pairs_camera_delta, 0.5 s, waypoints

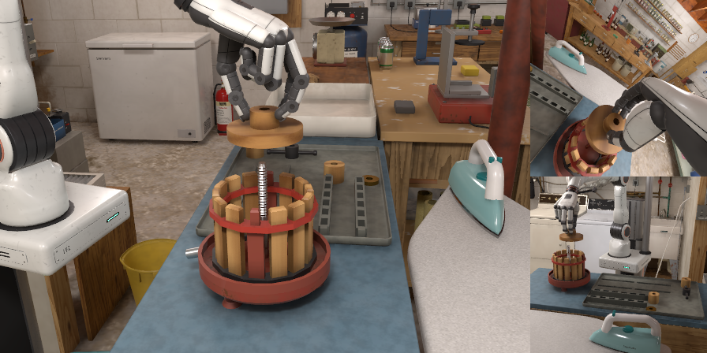R 0 -110 860, 12 92 37, 98 -5 -19, 38, tips 21 33 177, 34 94 178, 8 92 178, -14 60 80, -31 59 72. Base. Camera 538, -2 -93 -38

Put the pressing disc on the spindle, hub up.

position x=-7 y=+35 z=-7 rotation rx=-0.1 ry=-0.7 rz=+0.4 grip=-14 thumb thumb_x=+1 thumb_y=+19 thumb_z=-4 index index_x=-1 index_y=-9 index_z=-2 middle middle_x=+0 middle_y=-8 middle_z=-3 ring ring_x=+0 ring_y=+0 ring_z=+0 little little_x=+1 little_y=+0 little_z=+0 | base forward=+0 left=+0 turn_left=+0.0
